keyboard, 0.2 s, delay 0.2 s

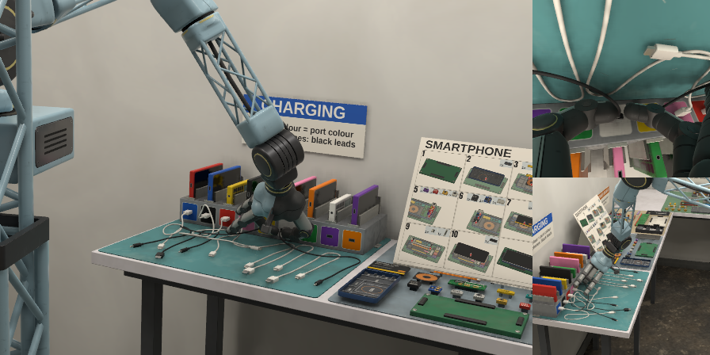R 56 473 1679, 7 78 62, -94 -16 30, 6, tips 0 -16 156, 30 113 167, 0 13 159, -30 113 166. Camera 495, 1 20 98, 100 -5 0

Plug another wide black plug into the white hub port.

> r3 s4 z16 thumb 0 -1 0 middle 0 -1 0 ring 0 2 -1
